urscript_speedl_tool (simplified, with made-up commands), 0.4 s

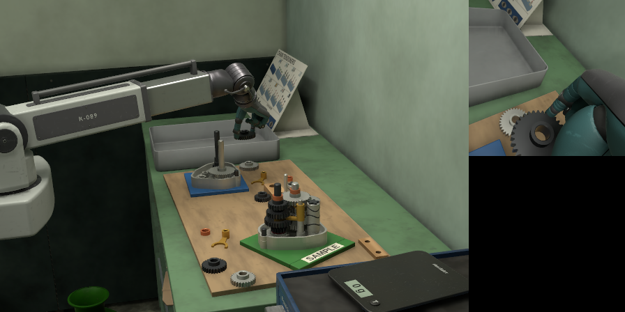R 11 542 1895, -25 95 18, 67 3 74, 31, tips 16 10 123, 14 78 123, 7 33 70, -8 29 64, -17 31 57. Base. Camera 695, -1 31 95, 100 4 0

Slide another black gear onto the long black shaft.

speedl(in_tool([0.069, -0.087, -0.069, 0.00, 0.00, 0.00]), a=5)
rq_move(213)
set_thumb([0.000, 0.000, 0.000])
set_index([0.000, 0.000, 0.000])
set_middle([0.000, 0.000, 0.000])
set_ring([0.000, 0.000, 0.000])
set_little([0.000, 0.000, 0.000])
set_base([0.000, 0.000, 0.000])
